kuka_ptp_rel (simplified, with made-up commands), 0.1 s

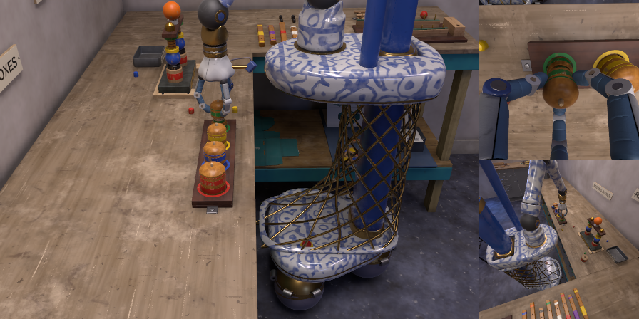R joints -52 32 -9 114 10 34 -24, 357 298 921, -1 2 -100, 50 87 1, 35, tips 0 -24 145, 23 13 146, -22 13 145. Torso joints 590. Base. Camera 252 1452 1517, 4 -83 -55, -100 -3 -2

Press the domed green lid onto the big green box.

PTP_REL {A1 0.15, A2 0.63, A3 0.20, A4 0.08, A5 0.13, A6 -0.72, A7 -0.11}
GRIP(19.9)
